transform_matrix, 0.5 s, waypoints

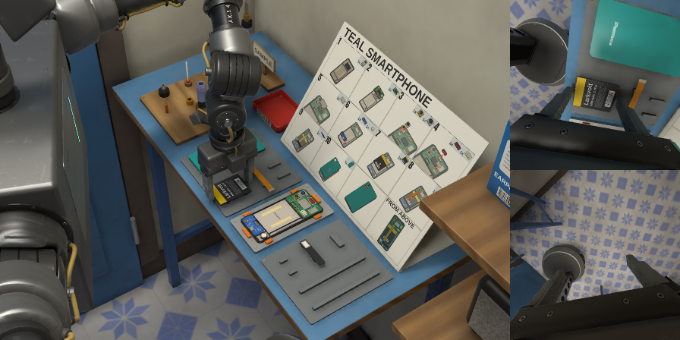R 373 -516 1058, 0 0 -100, 0 -100 0, 110. L 387 217 849, 0 0 -100, 93 36 0, 81. Base. Camera 260 -795 1939, 12 69 -72, 98 -19 -1
right matrix: 1.000 0.000 0.000 0.373 0.000 -1.000 0.000 -0.516 0.000 0.000 -1.000 1.058; gripper: 0.110
left matrix: -0.356 0.934 -0.002 0.387 0.934 0.356 -0.001 0.217 0.000 -0.002 -1.000 0.849; gripper: 0.081
base: 0.000 0.000 0.000

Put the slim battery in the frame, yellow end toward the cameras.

right matrix: 1.000 0.000 0.000 0.372 0.000 -1.000 0.000 -0.516 0.000 0.000 -1.000 1.058
left matrix: -0.356 0.934 -0.001 0.387 0.934 0.356 -0.001 0.217 0.000 -0.002 -1.000 0.844; gripper: 0.071
